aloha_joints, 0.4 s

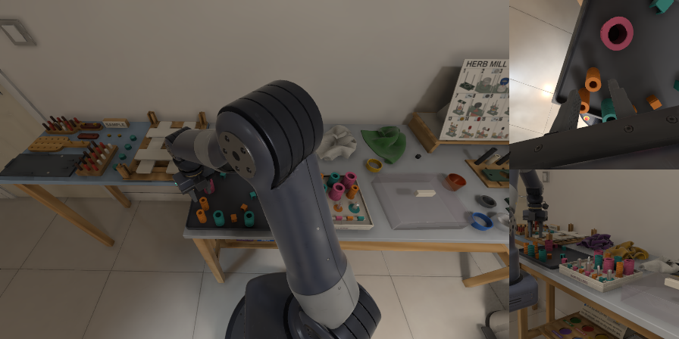R joints -44 37 84 0 59 6, 397 329 892, 0 0 -100, 63 -78 0, 41. Torso joints 451. Base. Head 0 50. Camera 18 155 1472, 64 0 -77, 0 -100 0
[-0.773, 0.650, 1.463, -0.002, 1.026, 0.096, 0.37, 0.451, 0.000, 0.000, 0.000, -0.001, 0.877]

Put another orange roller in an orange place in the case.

[-0.775, 0.666, 1.474, -0.002, 0.999, 0.098, 0.37, 0.451, 0.000, 0.000, 0.000, 0.000, 0.877]
